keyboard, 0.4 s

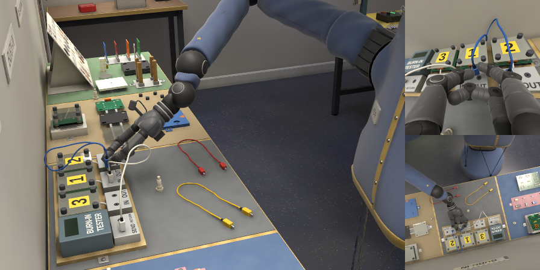R -270 639 1222, -73 55 -40, -29 29 91, 0, tips 0 -7 171, 15 18 179, -15 -25 119. Base. Camera 720, -2 42 91, 100 4 0

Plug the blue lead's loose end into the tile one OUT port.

> d1 f15 w1
